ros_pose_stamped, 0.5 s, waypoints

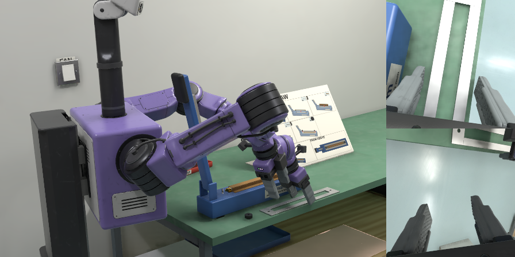R 497 -69 138, 38 16 -91, 78 48 41, 56. L 677 102 17, 45 11 -89, 24 -97 0, 70. Base. Camera -284 -1479 736, 34 91 -25, 93 -36 -5
right_pose: {position: {x: 0.4966, y: -0.0693, z: 0.1382}, orientation: {x: 0.484, y: 0.849, z: 0.168, w: 0.131}}
right_gripper: {position: 0.0562}
left_pose: {position: {x: 0.6769, y: 0.1015, z: 0.0171}, orientation: {x: -0.964, y: -0.117, z: -0.237, w: 0.030}}
left_gripper: {position: 0.0704}
base: {forward: 0.0000, left: 0.0000, turn_left: 0.000}

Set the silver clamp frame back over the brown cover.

right_pose: {position: {x: 0.4962, y: -0.0689, z: 0.1377}, orientation: {x: 0.484, y: 0.849, z: 0.168, w: 0.130}}
left_pose: {position: {x: 0.6769, y: 0.1015, z: 0.0291}, orientation: {x: -0.965, y: -0.120, z: -0.233, w: 0.029}}
left_gripper: {position: 0.0444}
base: {forward: 0.0001, left: 0.0000, turn_left: 0.001}
